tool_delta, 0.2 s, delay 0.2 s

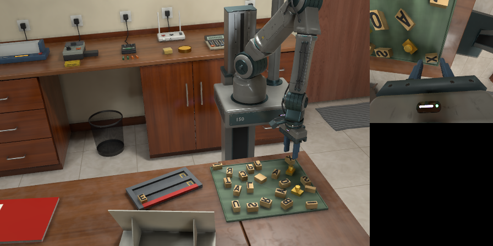R 369 871 1288, 0 100 0, -39 0 92, 44. Base. Camera 928, -3 49 87, 100 5 0

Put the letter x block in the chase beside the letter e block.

R500500518500500500500 B500500500
